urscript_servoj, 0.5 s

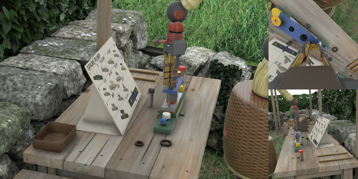R joints 0 -6 31 113 0 42 159, 449 0 173, 0 0 -100, -35 94 0, 28. Torso joints 229. Base. Camera 751 1636 804, -9 -92 -38, -100 8 5
servoj([0.0033, -0.1112, 0.5383, 1.9732, 0.0025, 0.7367, 2.7794])
rq_move(201)
set_torso([0.229])
set_base([0.000, 0.000, 0.0000])

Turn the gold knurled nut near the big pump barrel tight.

servoj([-0.0012, -0.1137, 0.5372, 1.9736, -0.0097, 0.7359, 2.7933])
rq_move(180)
